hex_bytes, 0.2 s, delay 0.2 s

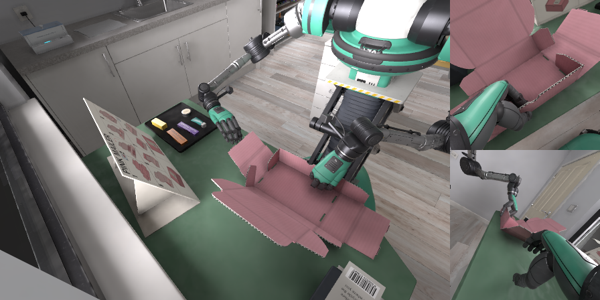R -19 600 657, 27 85 -45, 42 -53 -74, 60, tips 15 9 124, 21 85 125, 4 84 125, -12 85 122, -28 87 109. L 238 625 465, -1 94 34, 75 -21 63, 0, tips 15 -35 123, 21 -48 125, 4 -46 121, -12 -45 119, -28 -49 109. Base. Camera 643, -6 71 70, 100 9 0

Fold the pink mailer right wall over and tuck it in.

7FB9DA80785F87D72C7A78018318008007CF8008007CE8008007CF8008007CC801800800800800800800FFF8008008008008008007FD80E7F57F37F1808800800800800800800
